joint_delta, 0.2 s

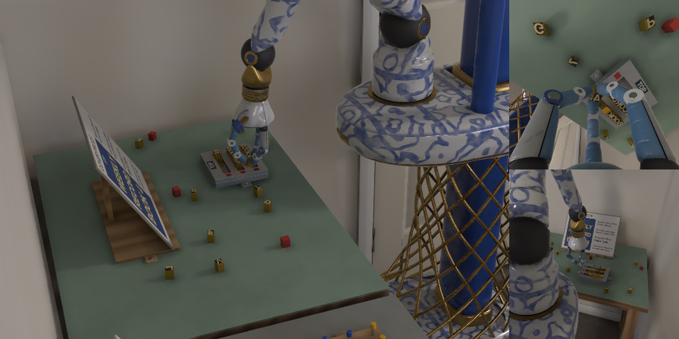R joints -26 33 -30 129 49 21 27, 437 -6 74, 11 -1 -99, 31 -95 4, 13, tips 0 -12 145, 14 5 146, -15 7 146. Torso joints 578. Base. Camera 915 1582 990, -25 -83 -50, -95 32 -5

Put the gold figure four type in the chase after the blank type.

R555498500535593478493487t500500500i495500498m504499498 B500500500
